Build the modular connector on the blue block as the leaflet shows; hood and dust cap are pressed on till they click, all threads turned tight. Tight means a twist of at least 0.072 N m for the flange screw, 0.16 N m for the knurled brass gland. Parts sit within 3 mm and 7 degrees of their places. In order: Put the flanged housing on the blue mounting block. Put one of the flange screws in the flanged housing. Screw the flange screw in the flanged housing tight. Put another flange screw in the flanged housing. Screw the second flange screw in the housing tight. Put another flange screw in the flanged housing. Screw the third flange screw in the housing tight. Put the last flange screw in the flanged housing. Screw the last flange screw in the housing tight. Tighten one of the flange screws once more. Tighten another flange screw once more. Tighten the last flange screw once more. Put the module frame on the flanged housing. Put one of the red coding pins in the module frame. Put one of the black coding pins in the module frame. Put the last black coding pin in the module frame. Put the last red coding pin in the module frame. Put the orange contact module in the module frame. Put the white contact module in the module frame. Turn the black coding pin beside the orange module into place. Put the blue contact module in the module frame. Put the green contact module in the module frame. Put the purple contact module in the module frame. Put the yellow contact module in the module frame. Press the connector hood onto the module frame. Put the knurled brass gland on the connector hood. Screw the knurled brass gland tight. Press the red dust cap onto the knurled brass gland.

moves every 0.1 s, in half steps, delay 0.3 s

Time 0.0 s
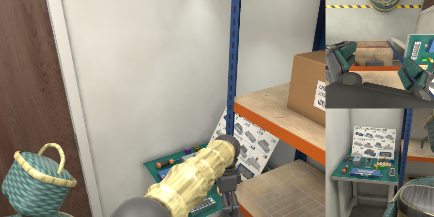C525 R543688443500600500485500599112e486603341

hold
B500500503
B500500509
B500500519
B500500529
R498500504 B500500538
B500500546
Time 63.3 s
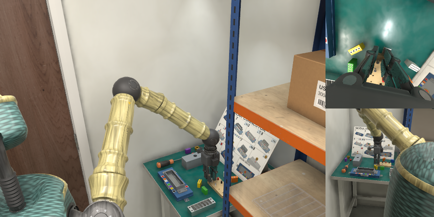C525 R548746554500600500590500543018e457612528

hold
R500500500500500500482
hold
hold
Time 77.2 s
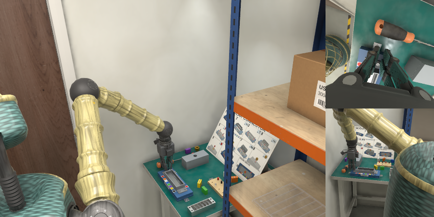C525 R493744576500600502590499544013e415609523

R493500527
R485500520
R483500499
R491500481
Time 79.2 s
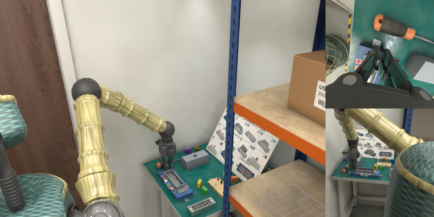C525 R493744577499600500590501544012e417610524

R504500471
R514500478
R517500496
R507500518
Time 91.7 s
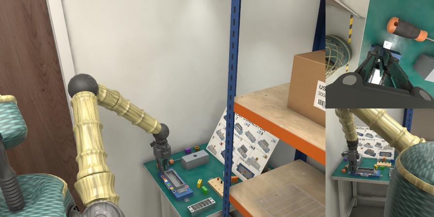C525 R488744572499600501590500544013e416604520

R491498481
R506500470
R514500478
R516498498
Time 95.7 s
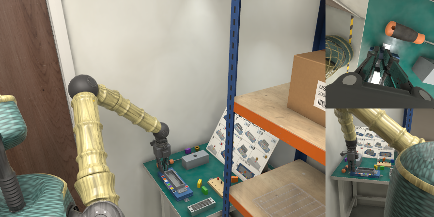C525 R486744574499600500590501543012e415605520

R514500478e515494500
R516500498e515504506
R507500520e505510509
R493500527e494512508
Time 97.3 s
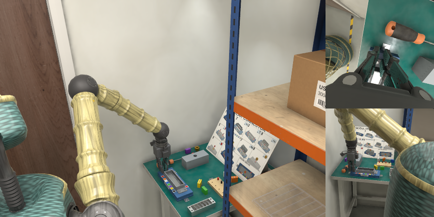C525 R487744574499600500590501543012e415605520

R514500478e515494500
R516498498e517504507
R507500520e507510509
R493500527e492512508
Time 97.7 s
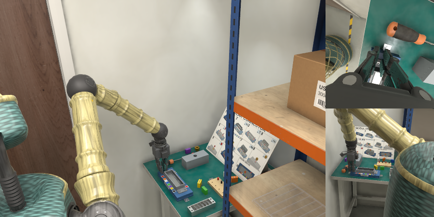C525 R487744571500600502590499544012e415603519

R484500517e485506500
R481500499e483498493
R491498479e493490491
R505500472e508486492
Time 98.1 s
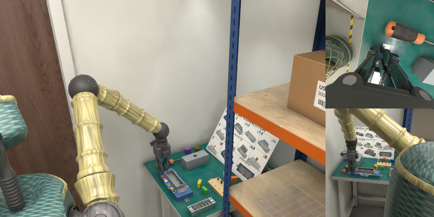C525 R486744574499600500590501543012e415605520

R517500481e519494501
R523500501e522504509
R513500521e511512511
R501500533e496514509
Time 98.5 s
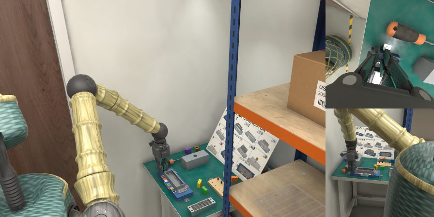C525 R487744571500600501590499544012e416603519

R504500528e495510507
R506500516
R503498503
R495498496
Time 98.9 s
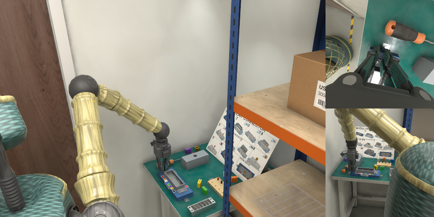C525 R487744575499600499590502543014e416606521

R492500492
hold
hold
hold
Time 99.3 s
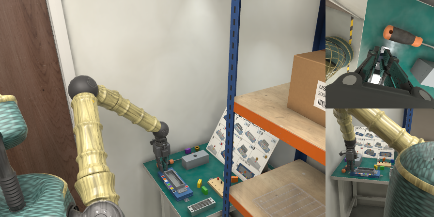C525 R486744575499600501590501543012e415605520

hold
hold
R497500501
hold
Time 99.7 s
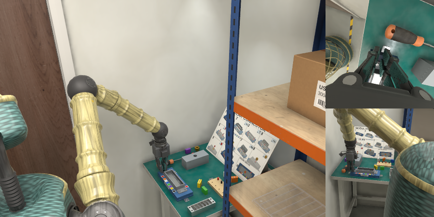C525 R486744574499600501590500543012e414605520

hold
hold
R497498497500482500500
R496498494500462500500
R496500490500452500500
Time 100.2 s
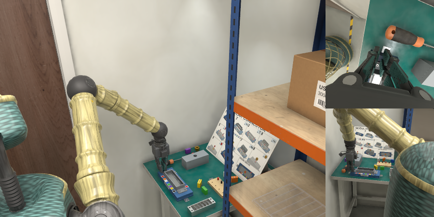C525 R485744575500600501590500543012e414605520

R495502487500450500500
R496502490500456500500
R497502492500468500500e516488494
R498504495500480500500
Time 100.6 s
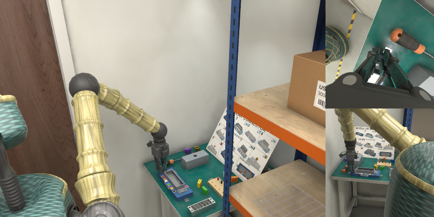C525 R485744573500600501574500567012e420600518

R499504497500486500500
hold
hold
R502504501500500500488
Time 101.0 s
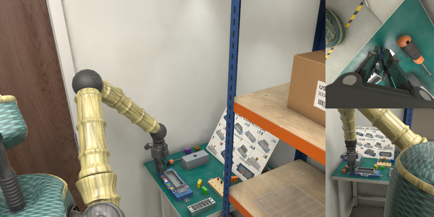C525 R484744572500600501558499582012e422598517

hold
hold
hold
hold
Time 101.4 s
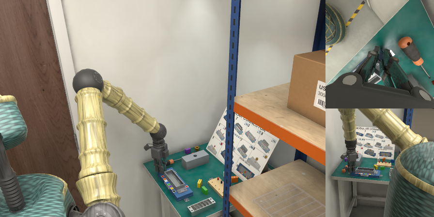C525 R484744572500600501556500583009e422598517

hold
R502502501502518501500
R503502503502534501500
R500500500500498500500
hold
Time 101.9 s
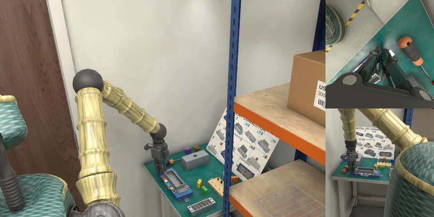C525 R484744572500600501556500583007e422598517

hold
hold
hold
R501516498
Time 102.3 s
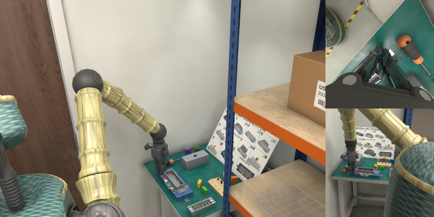C525 R484744572500600501559499581007e422598517

R503530499498506499500
R507532503498536499500
R510532507501570503500
R515532506503594503500
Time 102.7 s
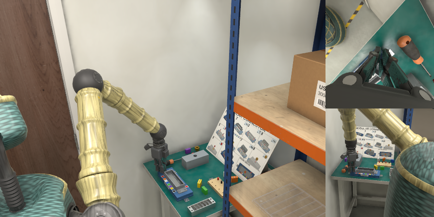C525 R484744572500600501559499580007e421599518

R519532506504610502500e464558528
R521532502502618501500e462560528
R519532497504610502500e470556524
R512532497503570499500e480538517
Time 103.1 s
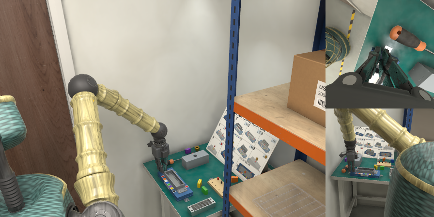C525 R486744574500600500593500538007e412608521

R503532497501526498500e493522510
hold
hold
R499516497503502499510e514486497
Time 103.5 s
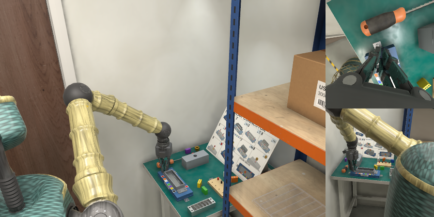C525 R490744574500600500597500476007e408615524

R499500497503500499507e525464487
R498488499503490499500
R497482501502478501500
R500482506502460501500
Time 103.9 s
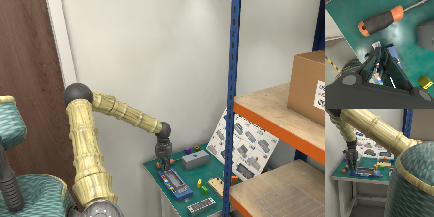C525 R490744574500600500597500475011e410611523

R504488506501444498500
R506496507500438500500
R504498506500436500500
R505500504500434500500
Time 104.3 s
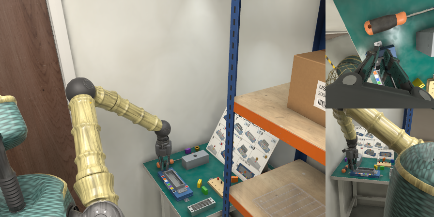C525 R490741574500600501600500493014e413607521

R504502502500436500500
R503508499500436500500
R503512499500438500500
R499512497500452500500
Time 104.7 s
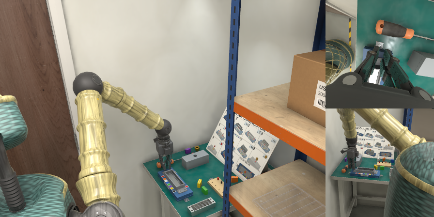C525 R491740576500600501589500546014e425600518

R497512497500468500500e517496501
R497510497501480498500e506500502
R497506497500488500500
R499504497
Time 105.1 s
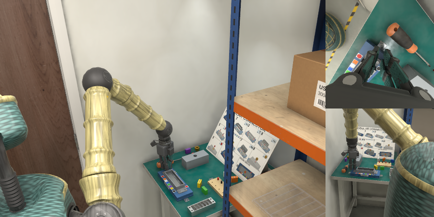C525 R491743575500600501563500578014e433597518

hold
hold
R500504500500500500486
hold
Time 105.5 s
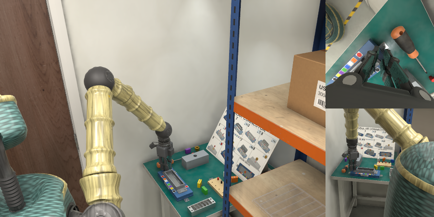C525 R491744575500600501557500582014e433597518

hold
hold
hold
hold
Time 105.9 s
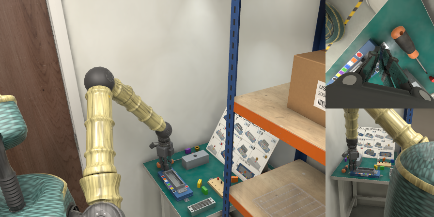C525 R491744575500600500557500582008e433597518

R502502501500518500500
R505502504500534500500
R505502504500538500500
R505502504500540500500
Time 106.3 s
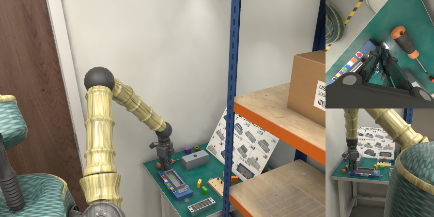C525 R491744575500600501561500580007e432597518

R505502504500540500500
R506502502501538498500
R504502502501524498500
hold
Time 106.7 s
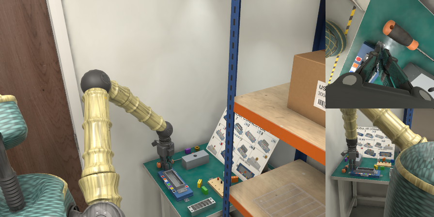C525 R492744576500600500581500559007e428601520

hold
R500502500500502500510
R500502500500502500504
hold
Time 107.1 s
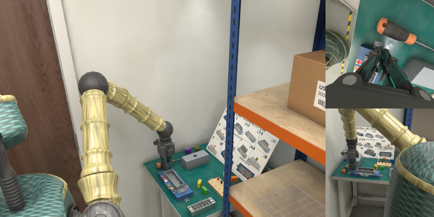C525 R493744577500600500586500551007e426602521

hold
R501502498502502501500
R500500500502510501500
R502498501500516500500
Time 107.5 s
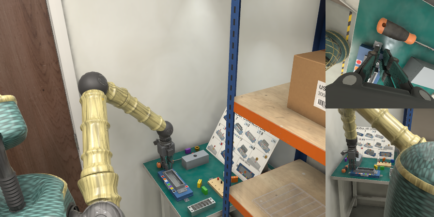C525 R493744577500600500586500550011e426602521

R502498501500512500500
hold
hold
hold
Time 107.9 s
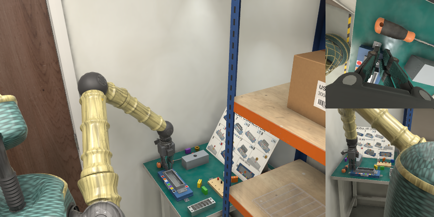C525 R493744577500600500590500544012e425603521

R490500502
R484500502
R494500489
R504500476
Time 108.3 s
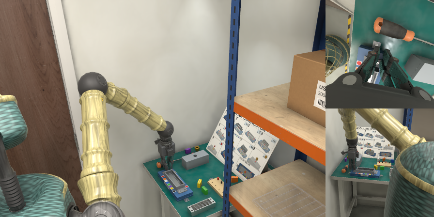C525 R493744577500600501590500543012e425603521

R512500481
R515500500
R507500518
R495500528
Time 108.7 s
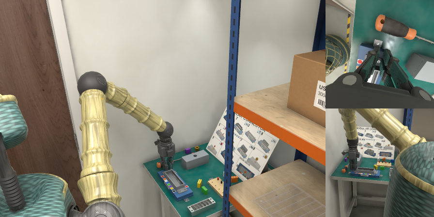C525 R494744574500600501590499544011e426602520

R485498520
R483498499
R491500479
R506500470
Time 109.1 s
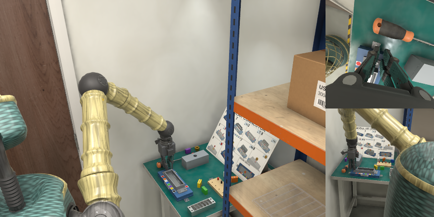C525 R493744578499600500590500543011e425603521

R516500477
R523500486
R510500513
R495500528e483520510
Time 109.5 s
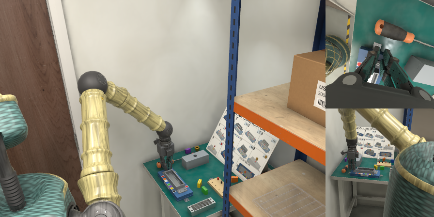C525 R493744576500600502590499544012e425601520

R485500520e475512502
R482498501
R491498481
R505500474
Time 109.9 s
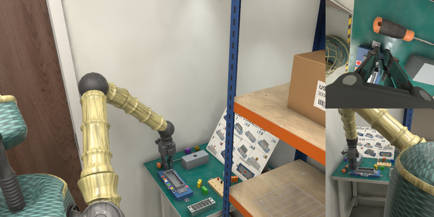C525 R493744578500600500590500543011e425604521

R518500484
R525500502
R513500521
R501500533
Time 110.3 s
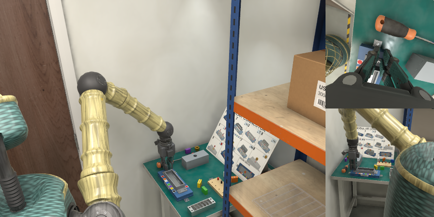C525 R494744575500600501590499543012e425602520

R503500529
R509500515
R503498503
R494498500
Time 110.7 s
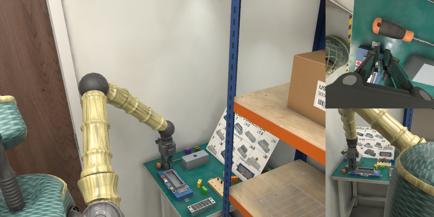C525 R493744578498600499591502542014e426605522

R494498500
hold
hold
hold
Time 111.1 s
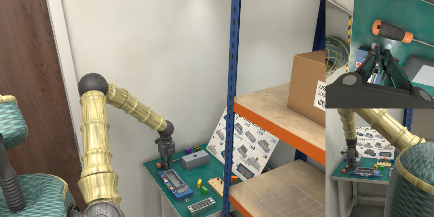C525 R493744578499600500590500543012e425604521

R498500495500482500500
R495500491500462500500
R496500490501452498500
R494500489500450500500
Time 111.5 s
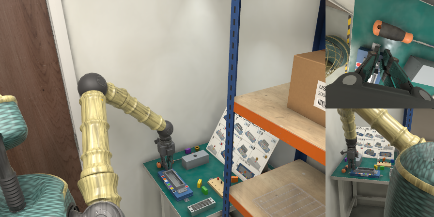C525 R492744578500600501588500548011e426603521

R496502490498458499500
R498502495500468500500
R497502497500478500500
R499504497500486500500
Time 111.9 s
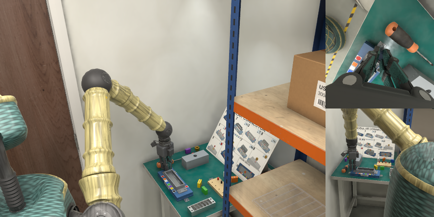C525 R491744576500600500566500575012e431598518

R499504497
hold
hold
R501504498500500500489
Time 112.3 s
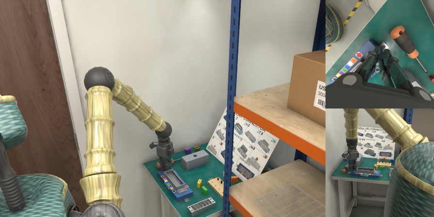C525 R491744575500600501557499582011e433597518

hold
hold
hold
hold
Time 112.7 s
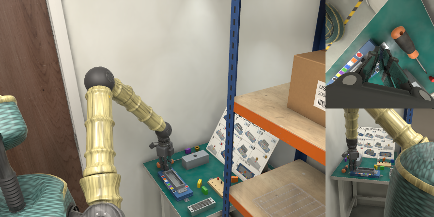C525 R491744575500600501556499583008e434597517

hold
R504502502500518500500
R505502504500534500500
R505502504500540500500
R505502504500538500500
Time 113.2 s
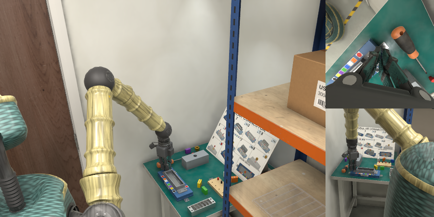C525 R491744575500600501560500580007e433597518

R499500497500492500500
hold
hold
hold
